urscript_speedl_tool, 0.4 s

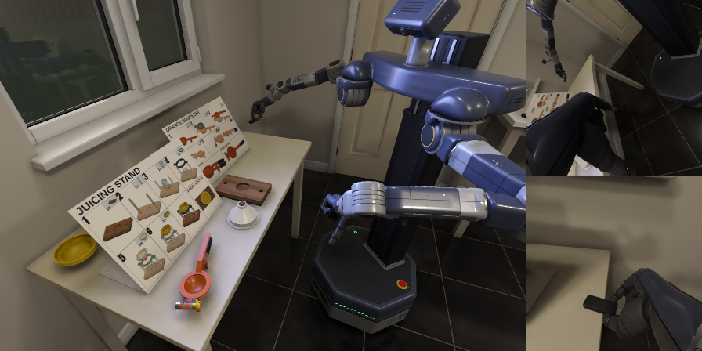R -61 583 1445, -31 86 -41, -80 0 60, 9, tips 16 30 124, 15 64 125, 7 45 62, -10 43 56, -22 42 51. L 187 556 539, -30 95 7, -23 0 -97, 70, tips 15 11 123, 15 -105 124, 6 -43 74, -10 -40 66, -21 -39 59. Base. Camera 671, -2 57 82, 100 3 0

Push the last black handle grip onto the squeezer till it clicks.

speedl(in_tool([0.001, -0.001, 0.000, 0.00, 0.00, 0.00]), a=5) # right
rq_move(255) # right
set_thumb([0.000, 0.000, 0.000]) # right
set_index([0.000, 0.000, 0.000]) # right
set_middle([0.000, 0.000, 0.000]) # right
set_ring([0.000, 0.000, 0.000]) # right
set_little([0.000, 0.000, 0.000]) # right
speedl(in_tool([0.001, 0.001, 0.000, 0.00, 0.00, 0.00]), a=5) # left
rq_move(68) # left
set_thumb([0.000, 0.000, 0.000]) # left
set_index([0.000, 0.000, 0.000]) # left
set_middle([0.000, 0.000, 0.000]) # left
set_ring([0.000, 0.000, 0.000]) # left
set_little([0.000, 0.000, 0.000]) # left
set_base([0.177, 0.264, -0.466])
